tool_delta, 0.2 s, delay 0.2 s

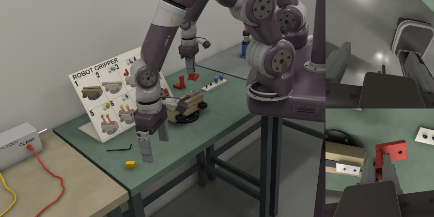R 57 606 1452, -1 100 2, 44 -1 90, 14. L -84 557 811, 0 100 0, 43 0 90, 94. Base. Camera 764, -6 47 88, 99 12 0

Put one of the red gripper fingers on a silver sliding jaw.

R475405486501499537486 L500499500500500500500 B500500500
